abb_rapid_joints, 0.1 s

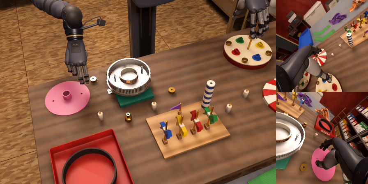R joints 133 97 -127 119 61 -64 42, 473 -469 88, 10 -3 -99, 97 -24 10, 46, tips 15 16 125, 24 77 126, 6 77 126, -10 40 66, -21 39 60. L joints 97 26 -67 88 63 -97 54, 613 98 249, 0 0 -100, -100 0 0, 96, tips 15 12 123, 21 -106 124, 4 -106 125, -13 -107 122, -28 -104 102. Torso joints 619. Base. Camera 1233 -533 833, -61 22 -76, 36 93 -2
T_ROB_R: MoveAbsJ [132.9,97.4,-127.0,118.6,61.2,-63.6,41.6], vmax, fine, tool0;
T_ROB_R: g_MoveTo 46.0;
T_ROB_R: Set_thumb [15.1,16.1,124.7];
T_ROB_R: Set_index [23.8,76.7,125.8];
T_ROB_R: Set_middle [6.3,77.5,125.8];
T_ROB_R: Set_ring [-9.8,40.0,66.1];
T_ROB_R: Set_little [-21.4,38.7,59.6];
T_ROB_L: MoveAbsJ [96.9,26.2,-66.6,87.8,62.8,-97.0,54.3], vmax, fine, tool0;
T_ROB_L: g_MoveTo 96.0;
T_ROB_L: Set_thumb [15.1,12.0,123.1];
T_ROB_L: Set_index [21.1,-105.7,124.2];
T_ROB_L: Set_middle [4.0,-106.2,125.3];
T_ROB_L: Set_ring [-12.5,-106.9,121.5];
T_ROB_L: Set_little [-28.1,-104.4,102.2];
Set_torso [618.8];
Set_base [0.0,0.0,0.0];

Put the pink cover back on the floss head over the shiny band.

T_ROB_R: MoveAbsJ [128.0,97.7,-123.4,106.6,73.9,-57.6,19.8], vmax, fine, tool0;
T_ROB_R: g_MoveTo 46.2;
T_ROB_R: Set_thumb [15.2,15.9,124.7];
T_ROB_R: Set_index [23.8,76.8,125.8];
T_ROB_R: Set_ring [-9.8,40.1,65.6];
T_ROB_R: Set_little [-21.2,38.6,59.6];
T_ROB_L: MoveAbsJ [97.0,26.1,-66.6,87.6,62.9,-97.1,54.2], vmax, fine, tool0;
Set_torso [617.3];
